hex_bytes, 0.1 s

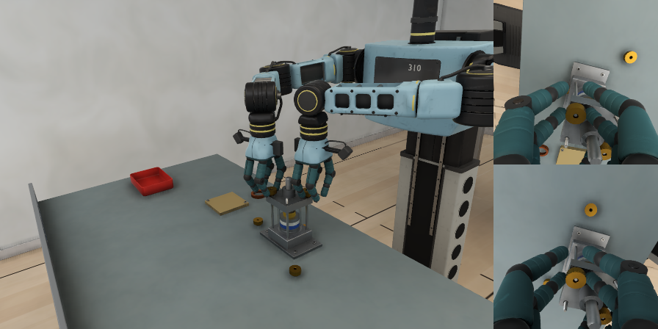R 22 386 819, 0 100 0, 66 0 75, 15, tips 19 -16 131, 19 16 131, -19 19 132, -19 -19 132. L 132 386 777, 0 100 0, -69 0 -72, 15, tips 18 16 131, 19 -16 131, -19 -18 132, -19 19 132. Base. Camera 530, -2 37 93, 100 6 0

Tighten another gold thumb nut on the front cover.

8047FF80080680481EC8E8007DE7FF8008207FF8008208008007DC8017FC8048028057FE813C9280081F8018007E07FF8007E18018008267FA800800800
